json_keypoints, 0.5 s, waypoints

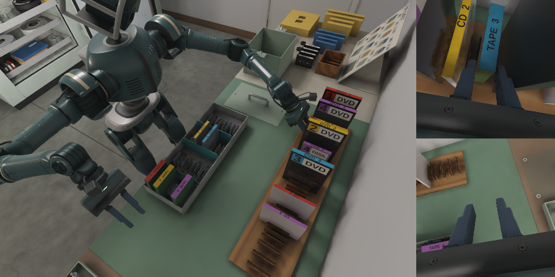R 482 -418 293, 71 0 -71, 0 -100 0, 31. L 731 246 104, 71 1 -71, 2 -100 0, 27. Base. Camera 795 -466 892, -39 47 -79, 82 57 -7
{"right": {"points": [397.2, -418.0, 378.1, 482.3, -392.6, 293.4, 482.2, -443.8, 293.5]}, "left": {"points": [646.6, 244.8, 188.9, 731.8, 222.8, 103.9, 730.8, 270.0, 103.9]}, "base": [0.0, 0.0, 0.000]}

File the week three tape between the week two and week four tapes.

{"left": {"points": [657.9, 245.1, 176.9, 743.3, 223.3, 92.2, 742.2, 270.5, 92.1]}}
